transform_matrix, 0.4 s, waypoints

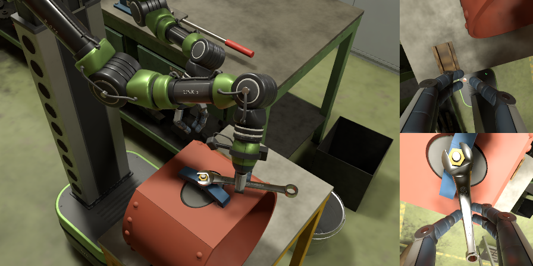R 668 -101 360, -2 4 -100, -47 88 5, 14, tips 0 -15 144, 12 16 146, -12 16 146. L 378 57 220, 16 -6 -98, -37 -93 0, 9, tips 0 14 145, 12 -13 147, -12 -13 147. Base. Camera 980 -627 1169, -44 52 -73, 76 65 1
right matrix: -0.884 -0.466 -0.025 0.668 -0.467 0.883 0.043 -0.101 0.002 0.049 -0.999 0.360; gripper: 0.014; thumb: 0.000 -0.015 0.144; index: 0.012 0.016 0.146; middle: -0.012 0.016 0.146
left matrix: 0.916 -0.368 0.163 0.378 -0.362 -0.930 -0.064 0.057 0.175 -0.001 -0.985 0.220; gripper: 0.009; thumb: 0.000 0.014 0.145; index: 0.012 -0.013 0.147; middle: -0.012 -0.013 0.147
base: 0.000 0.000 0.000

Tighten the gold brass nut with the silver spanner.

right matrix: -0.961 -0.278 -0.013 0.677 -0.278 0.959 0.046 -0.120 0.000 0.047 -0.999 0.361; gripper: 0.000; thumb: 0.000 0.008 0.132; index: 0.012 -0.006 0.136; middle: -0.012 -0.008 0.135
left matrix: 0.916 -0.368 0.163 0.378 -0.362 -0.930 -0.063 0.057 0.175 -0.001 -0.985 0.220; thumb: 0.000 0.014 0.146; index: 0.012 -0.012 0.146
